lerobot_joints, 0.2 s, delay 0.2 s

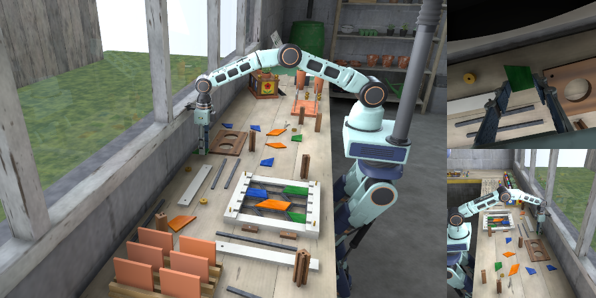R joints -9 63 9 52 -9 65 15, 684 151 58, 1 0 -100, 3 -100 0, 51. Torso joints 385. Base. Camera 257 1455 708, 23 -87 -43, -97 -26 1
{"j1.pos": -9.2, "j2.pos": 63.1, "j3.pos": 8.8, "j4.pos": 51.9, "j5.pos": -8.7, "j6.pos": 65.0, "j7.pos": 14.9, "grip.pos": 37, "t1.pos": 384.8, "forward.pos": 0.0, "left.pos": 0.0, "turn_left.pos": 0.0}

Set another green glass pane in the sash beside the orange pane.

{"j1.pos": -12.3, "j2.pos": 48.1, "j3.pos": 11.2, "j4.pos": 69.4, "j5.pos": -9.4, "j6.pos": 63.1, "j7.pos": 22.2, "grip.pos": 33, "t1.pos": 384.3, "forward.pos": -0.1, "left.pos": 0.0, "turn_left.pos": 0.0}
